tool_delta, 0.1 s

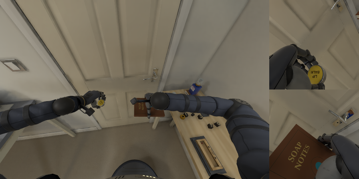R 82 483 316, 0 100 -1, -1 1 100, 96, tips 17 -26 116, 22 113 120, 5 113 122, -12 112 119, -28 105 102. L -212 468 335, 10 97 23, -36 25 -90, 40, tips 15 -17 124, 22 -72 126, 5 -72 125, -12 -65 122, -28 -67 110. Base. Head 0 46. Camera 646, 0 72 69, 100 0 0

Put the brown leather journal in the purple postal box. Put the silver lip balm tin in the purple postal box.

R500495497499500500500t493517505i499474506m501489502r500485504l500501499 L501504496500500500485t502466490i499521494m500513496r500500500l500500500 B461500496 E501500
